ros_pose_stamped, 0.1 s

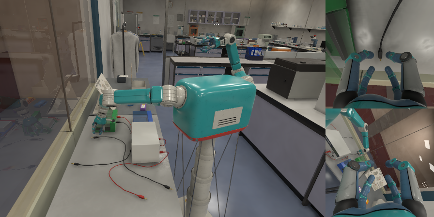R 338 -122 651, 13 97 -21, 95 -6 32, 39, tips 0 -27 123, 26 0 123, 0 26 123, -26 0 123. L 476 595 52, 5 29 -95, -81 -55 -21, 40, tips 0 27 123, 26 0 123, 0 -26 123, -27 0 123. Base. Camera -831 752 813, 81 -42 -41, -44 -90 5
right_pose: {position: {x: 0.3377, y: -0.1221, z: 0.6512}, orientation: {x: -0.493, y: -0.601, z: -0.535, w: 0.330}}
right_gripper: {position: 0.0393}
right_thumb: {thumb_x: 0.0000, thumb_y: -0.0266, thumb_z: 0.1229}
right_index: {index_x: 0.0261, index_y: 0.0000, index_z: 0.1231}
right_middle: {middle_x: 0.0000, middle_y: 0.0261, middle_z: 0.1231}
right_ring: {ring_x: -0.0261, ring_y: 0.0000, ring_z: 0.1231}
left_pose: {position: {x: 0.4760, y: 0.5951, z: 0.0516}, orientation: {x: -0.878, y: 0.454, z: 0.047, w: 0.143}}
left_gripper: {position: 0.0400}
left_thumb: {thumb_x: 0.0000, thumb_y: 0.0269, thumb_z: 0.1230}
left_index: {index_x: 0.0265, index_y: 0.0000, index_z: 0.1234}
left_middle: {middle_x: 0.0000, middle_y: -0.0265, middle_z: 0.1235}
left_ring: {ring_x: -0.0266, ring_y: 0.0000, ring_z: 0.1233}
base: {forward: 0.0000, left: 0.0000, turn_left: 0.000}

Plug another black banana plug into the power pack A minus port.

right_pose: {position: {x: 0.3375, y: -0.1221, z: 0.6512}, orientation: {x: -0.493, y: -0.601, z: -0.535, w: 0.330}}
right_gripper: {position: 0.0400}
right_thumb: {thumb_x: 0.0000, thumb_y: -0.0268, thumb_z: 0.1229}
right_index: {index_x: 0.0268, index_y: 0.0000, index_z: 0.1233}
right_middle: {middle_x: 0.0000, middle_y: 0.0268, middle_z: 0.1233}
right_ring: {ring_x: -0.0269, ring_y: 0.0000, ring_z: 0.1233}
left_pose: {position: {x: 0.4754, y: 0.5949, z: 0.0268}, orientation: {x: -0.878, y: 0.455, z: 0.046, w: 0.144}}
left_gripper: {position: 0.0399}
left_thumb: {thumb_x: 0.0000, thumb_y: 0.0268, thumb_z: 0.1230}
left_index: {index_x: 0.0266, index_y: 0.0000, index_z: 0.1229}
left_middle: {middle_x: 0.0000, middle_y: -0.0271, middle_z: 0.1232}
left_ring: {ring_x: -0.0271, ring_y: 0.0000, ring_z: 0.1230}
base: {forward: 0.0002, left: 0.0000, turn_left: 0.000}
